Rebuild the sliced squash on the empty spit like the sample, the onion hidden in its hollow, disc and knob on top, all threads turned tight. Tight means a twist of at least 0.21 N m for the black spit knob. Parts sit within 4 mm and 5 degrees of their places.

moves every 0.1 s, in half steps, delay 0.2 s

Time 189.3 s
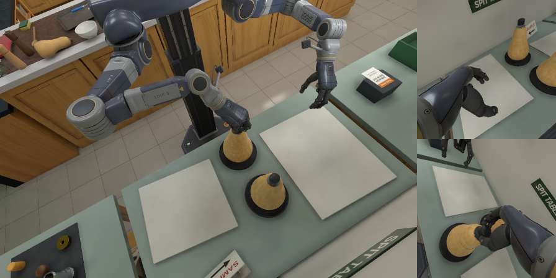C560 R504651352500600500589500455024t515528624i524567626m506567625r490542556l478542551e408591328 L576658382466593489471500596070t515495624i524411625m506411625r490460566l479461560e572623488

R498498499500598500500
R498498499499590502500e602506514
R498498501499574502500e582486518
R498498501498550501500t501509498i499495499m500496499e559470520
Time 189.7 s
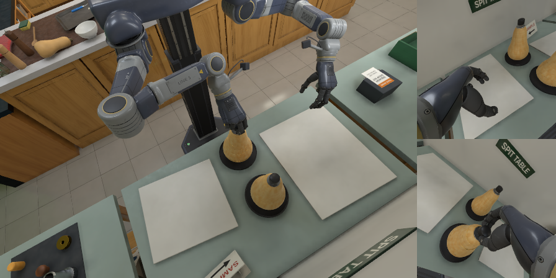C560 R504651351501600501539500408024t516527624i524566625m506567624r490543556l478542551e429591328 L576658382466593490471500596070t515495624i524411625m506411625r490460566l479461560e572623488

R498498501499524502500t500501500i500499500m500499500
Rt500499500i500501500m500501500
Rt501498500i500503500m500503500
Rt501497500i500504500m500504500
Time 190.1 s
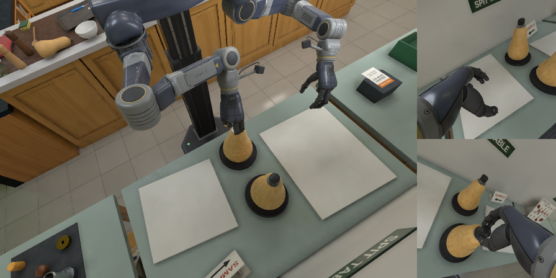C560 R504651351500600500509500400027t515526625i524567626m506568625r490543556l478542551e441588331 L576658382466593490471500596070t515495624i524411625m506411625r490460566l479461560e572624488

R498500501
Rt500497500m500500499r500499501l500500501
Rm500499500r500498504l501498503
R496500501500498500500t500499500m500500501l501497504
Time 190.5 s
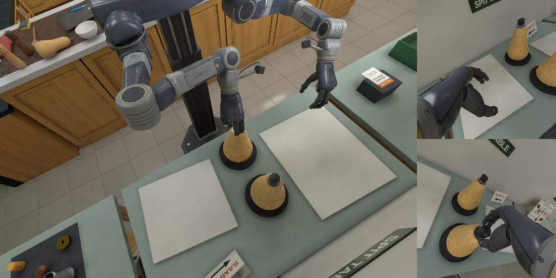C560 R504651351500600500509500400033t515523625i524571626m506571625r490543556l478542551e442588331 L576658382466593490471500596070t515495624i524411625m506411625r490460566l479461560e572624488

R496500501500478500500m500501501r500499506l500499504
R496498501501454498500r500499505l500499503
R496498501501430498500r500499504e427488487
R496500501500414500500r500500502l500500502
